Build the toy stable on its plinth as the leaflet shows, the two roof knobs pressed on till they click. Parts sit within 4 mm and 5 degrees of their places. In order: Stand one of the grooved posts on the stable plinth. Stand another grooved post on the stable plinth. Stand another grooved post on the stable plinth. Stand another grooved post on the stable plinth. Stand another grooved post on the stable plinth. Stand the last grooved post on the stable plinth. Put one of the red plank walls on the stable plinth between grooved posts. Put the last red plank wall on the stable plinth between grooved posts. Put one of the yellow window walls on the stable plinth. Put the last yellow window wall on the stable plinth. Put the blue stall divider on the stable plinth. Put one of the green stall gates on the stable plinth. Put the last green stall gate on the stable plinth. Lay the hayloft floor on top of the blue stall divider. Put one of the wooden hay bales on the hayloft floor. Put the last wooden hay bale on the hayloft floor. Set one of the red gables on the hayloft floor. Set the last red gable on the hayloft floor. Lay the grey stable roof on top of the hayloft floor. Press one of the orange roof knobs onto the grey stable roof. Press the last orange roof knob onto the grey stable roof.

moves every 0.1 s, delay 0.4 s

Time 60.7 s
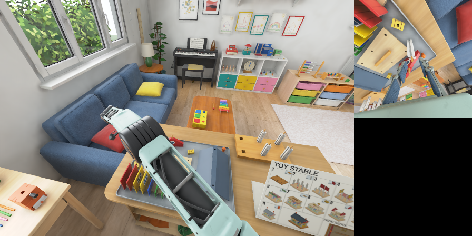C540 R442665395526592531424500565040e475571310

R500505500
hold
hold
R500500500500501500474
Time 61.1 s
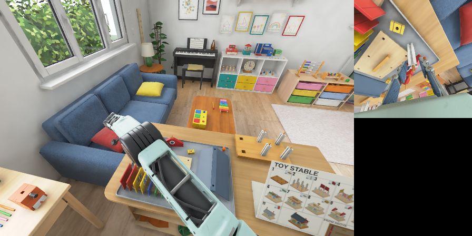C540 R442674395526592531424500565040e474576311

hold
hold
R500499500
hold
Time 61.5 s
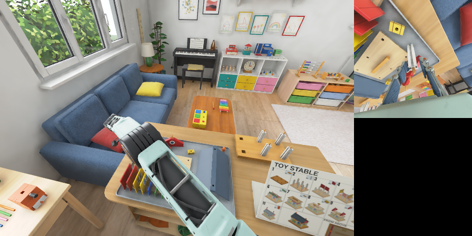C540 R442675395526592531424500565040e474577311

hold
hold
hold
R501493500
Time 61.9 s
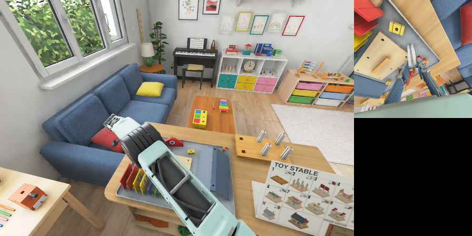C540 R442675395526592531424500565023e474577311

R503484500
R511474500500499500500
R521468500500498500500
R535471499500497500500
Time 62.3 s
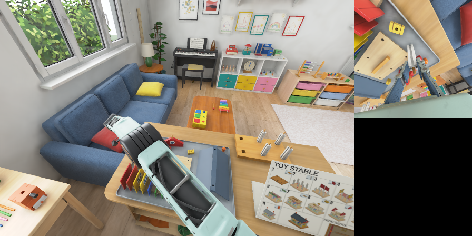C540 R442675395526592531424500565023e474577311

R546479499499497499500
R552488500499496499500
R554493501499496500500
R555495501500496500500
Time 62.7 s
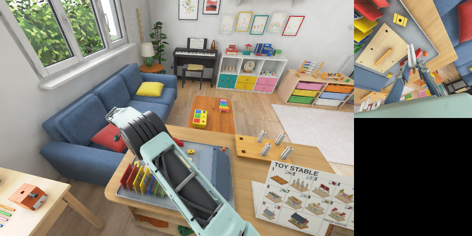C540 R448664395525591532423499563023e477566309

R554495502499496500500
R554495503499496499500
R554495504500496499500
R554496505500497500500
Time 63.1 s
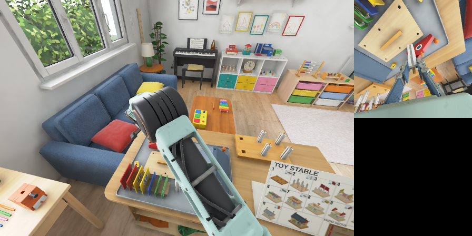C540 R471659395523591533419499558023e488549307

R554496505500497500500
R554496506499496500500
R553495507500496500500
R554495509500496500500
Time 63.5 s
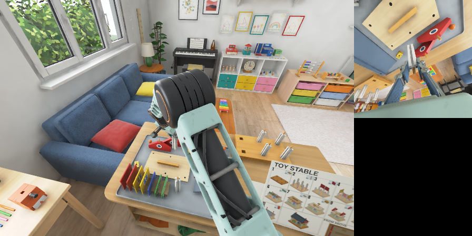C540 R495657397522591535415500553023e500539307

R553496509500496500500
R553496509500496500500
R552496510500495500500
R552496512500495500500
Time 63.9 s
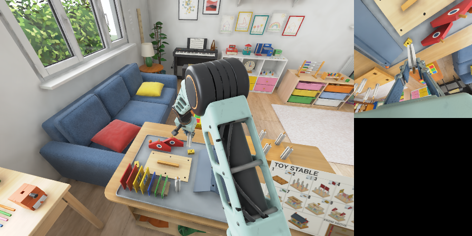C540 R518655400519591536412500548023e513534309

R553496512500496500500e543504504
R553496513501496500500
R552496514501496501500
R551496515500496501500
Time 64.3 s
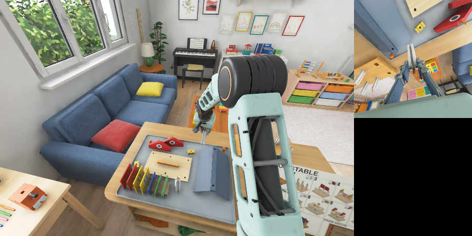C540 R542653404517591537409500542023e529533311

R551496515500496500500
R552496516501496500500
R551496517501496500500
R551497518501495500500
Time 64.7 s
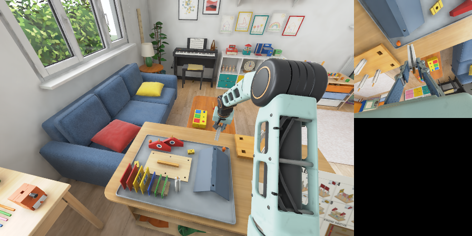C540 R565651410514592538407500536023e548535313

R550499519501495500500
R550504519501496500500
R548511519501497499500
R540520517501497499500
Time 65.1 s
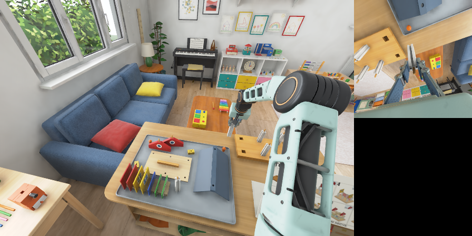C540 R588649417512592538405500530023e564543314

R530527513501497499500
R519530508
R509529505
R502521502
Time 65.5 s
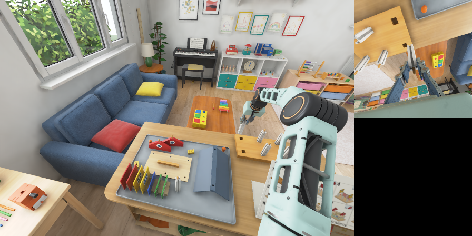C540 R609652425509592539403500524023e577558317

R500513500
R500505500500500500500
hold
R499500500
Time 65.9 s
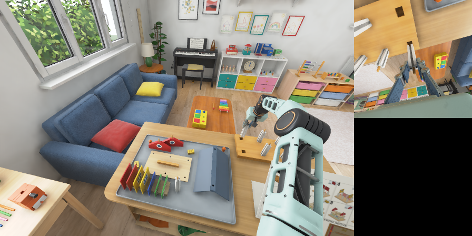C540 R616665428509591540402500522023e582573321

hold
hold
hold
R501501500
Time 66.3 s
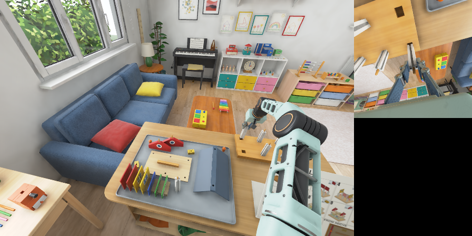C540 R616667428509591540402500522023e582575322

R501502499
R501503498
R500504499
R500504500
R500505500
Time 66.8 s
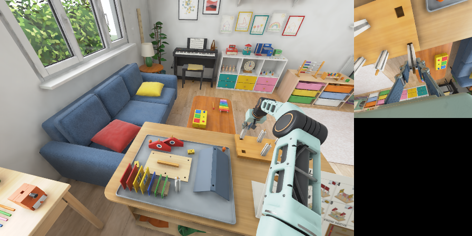C540 R616667428509591540402500522023e582575322

R500505500
R500505500
R500505500
R500505500
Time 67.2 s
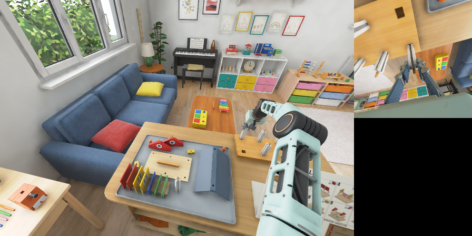C540 R616669427509591540402500522023e582575322

R500504500
R500504500
R500504500
R500505500
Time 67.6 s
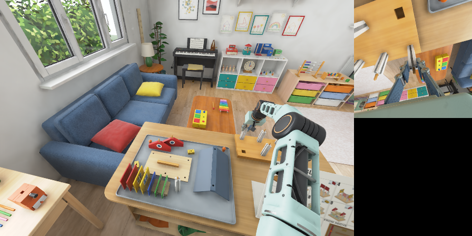C540 R616671427509591540402500522023e582577322

hold
R500502500
hold
hold
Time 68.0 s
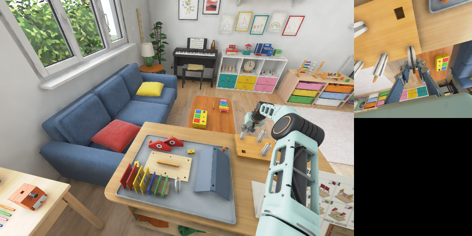C540 R616673427509591540402500522023e582578323

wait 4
R500501500500500500512
hold
R500501500
hold
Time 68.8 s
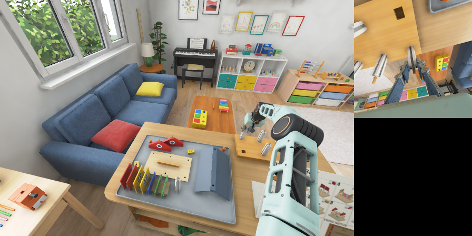C540 R617674427509591540402500522023e582578323

R500496500
R500488500
R498478498
R494467496500499500500
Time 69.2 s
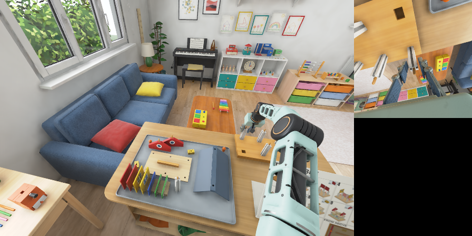C540 R616674427509591540402500522035e582578323

R485464489499498500505
R473468480499497500500
R463479473500496501500
R457488469500496501500e491456478
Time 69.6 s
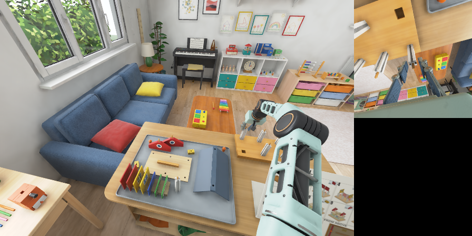C540 R616668427509591540402500522035e582574322

R456494467499496501500
R456497467499495500500
R455497467497495501500
R456498467494495501500
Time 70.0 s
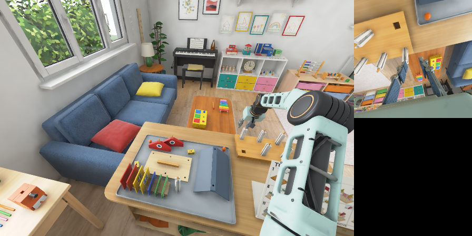C540 R603656418507591541401500517040e579555315

R455498467493495501500
R455498467492495501500
R455497467491495501500
R455498467491495501500
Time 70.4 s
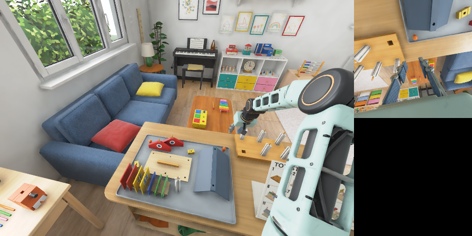C540 R584654403504592539401500510040e572539307

R455498467492495501500
R455497467492495500500
R455497467492495500500
R455498467492495500500
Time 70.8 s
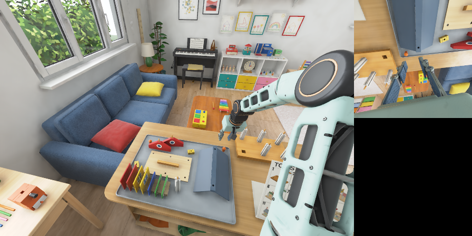C540 R564653389501596529400500503040e563531302

R455498467491495500500
R456497468492495500500
R456497467492495500500e487494495
R456497467492495500500
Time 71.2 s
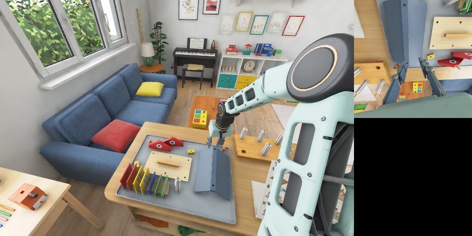C540 R544652374500598519400501496040e554524298

R456498467493495499500
R455498467494496499500
R456501467496496500500
R459506470498495501500
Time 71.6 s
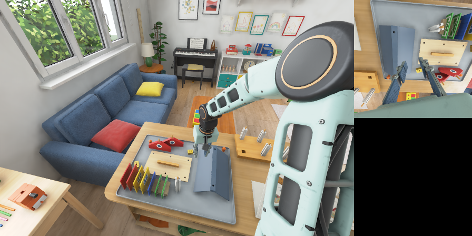C540 R525651360499600507401500488040e546521295

R467515476499496501500
R480523485499498500500
R490523492
R496517496
